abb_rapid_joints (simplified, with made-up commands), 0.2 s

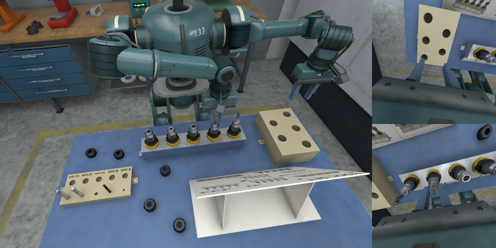R joints 110 -2 -103 100 -72 74 -82, 324 91 177, 1 0 -100, -1 -100 0, 23. L joints 101 91 -84 123 100 -105 29, 316 397 237, 0 0 -100, -8 -100 0, 46. Torso joints 425. Base. Camera 760 -64 690, -64 6 -77, 13 99 -3
T_ROB_R: MoveAbsJ [110.3,-2.1,-102.7,100.3,-72.2,74.2,-81.7], v10, fine, tool0;
T_ROB_R: g_MoveTo 23.1;
T_ROB_L: MoveAbsJ [101.4,91.0,-83.6,122.9,99.8,-105.1,28.8], v10, fine, tool0;
T_ROB_L: g_MoveTo 45.7;
Set_torso [424.5];
Set_base [0.0,0.0,0.0];

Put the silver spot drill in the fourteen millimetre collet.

T_ROB_R: g_MoveTo 28.5;
Set_base [-0.2,-0.2,0.0];
